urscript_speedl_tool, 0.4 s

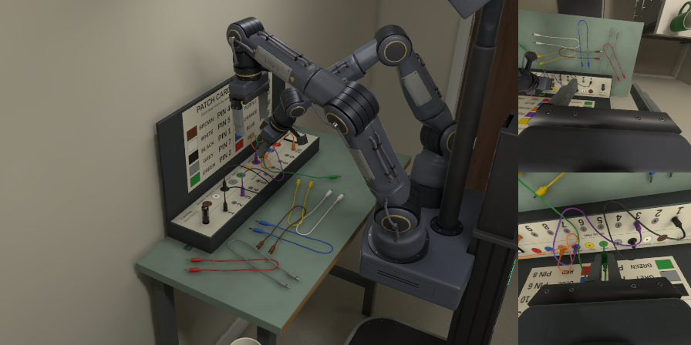R 10 928 1593, -40 88 26, -54 0 -84, 10. L -17 677 1307, 6 100 -3, -52 1 -85, 100. Base. Camera 1110, 0 53 85, 100 0 0

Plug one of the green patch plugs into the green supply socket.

speedl(in_tool([-0.071, -0.004, 0.185, -0.03, -0.39, -0.04]), a=5) # right
rq_move(255) # right
speedl(in_tool([0.000, 0.000, 0.000, 0.00, 0.00, 0.00]), a=5) # left
rq_move(23) # left
set_base([0.000, 0.000, 0.000])
